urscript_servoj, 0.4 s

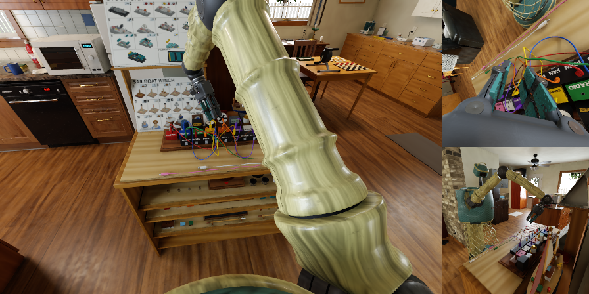R joints 130 4 -9 72 -10 -91 64, 779 -375 206, -56 -15 -82, 77 28 -58, 29. Torso joints 621. Base. Head -29 39. Camera 124 -42 620, 67 -38 -64, -49 -87 0
servoj([2.2775, 0.0674, -0.1496, 1.2651, -0.1728, -1.5796, 1.1139])
rq_move(189)
set_torso([0.621])
set_base([0.000, 0.000, 0.0000])
set_head([-0.5144, 0.6887])

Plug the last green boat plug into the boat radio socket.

servoj([2.3133, 0.1274, -0.1403, 1.3821, -0.3154, -1.5393, 0.8507])
rq_move(170)
set_base([0.000, 0.000, -0.0001])
